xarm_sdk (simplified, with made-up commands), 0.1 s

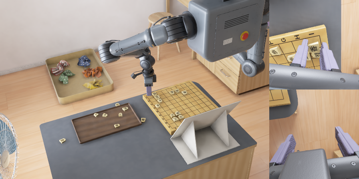R 377 -168 194, 25 21 -95, 97 -3 25, 94. L 322 238 67, 0 0 -100, 89 -45 0, 29. Base. Camera -1150 994 1305, 74 -33 -59, -45 -89 -7
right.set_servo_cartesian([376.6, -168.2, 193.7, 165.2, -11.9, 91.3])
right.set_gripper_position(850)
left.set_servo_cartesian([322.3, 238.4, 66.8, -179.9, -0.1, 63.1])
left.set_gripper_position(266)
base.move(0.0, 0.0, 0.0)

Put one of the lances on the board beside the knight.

right.set_servo_cartesian([376.2, -168.1, 193.6, 165.2, -12.0, 91.3])
left.set_servo_cartesian([323.8, 237.1, 64.8, -179.9, -0.1, 63.6])
left.set_gripper_position(212)
